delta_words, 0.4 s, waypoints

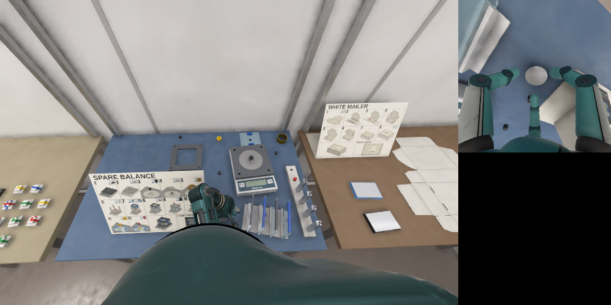R -25 801 243, 0 100 0, -100 0 -4, 61, tips 0 -39 153, 33 19 153, -34 19 153. Base. Camera 839, 0 81 59, 100 0 0

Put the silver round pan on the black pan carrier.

R left 4 down 24 near 2 tipaway 0 open 1t500500500i500500500m500500500 B500500500
